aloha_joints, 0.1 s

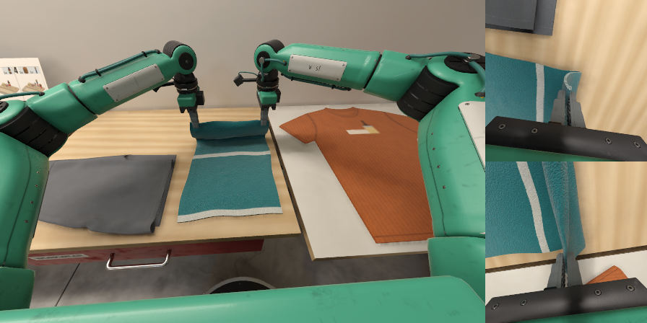R joints 108 25 -100 81 -74 90 -36, 661 -116 261, 0 -1 -100, 100 1 0, 5. L joints 96 28 -82 83 94 -101 -35, 660 134 261, 1 0 -100, 100 -1 1, 5. Torso joints 445. Base. Camera 137 -5 588, 70 -4 -72, -6 -100 0
[1.683, 0.489, -1.435, 1.440, 1.632, -1.761, -0.615, 0.04, 1.883, 0.441, -1.751, 1.412, -1.294, 1.577, -0.636, 0.04, 0.445, 0.000, 0.000, 0.000]

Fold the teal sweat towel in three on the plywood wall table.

[1.659, 0.525, -1.439, 1.530, 1.629, -1.741, -0.564, 0.05, 1.877, 0.476, -1.765, 1.504, -1.304, 1.543, -0.583, 0.05, 0.445, 0.000, 0.000, 0.000]
